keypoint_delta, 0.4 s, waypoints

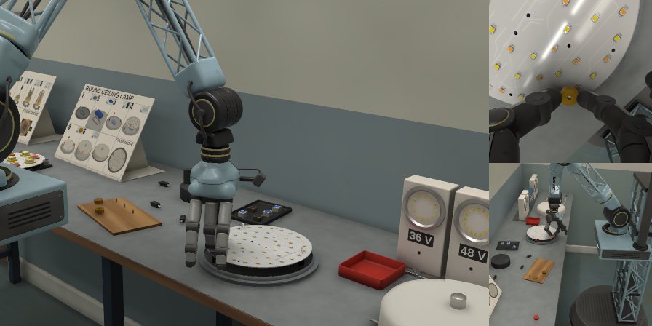R -50 509 1216, 0 100 1, -14 1 -99, 17, tips 0 -23 176, 30 95 176, 0 18 177, -30 95 176. Camera 570, 1 27 96, 100 -2 0

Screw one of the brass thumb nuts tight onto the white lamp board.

R501496500483500502515499496t500498500i500500500m500501500r500500500
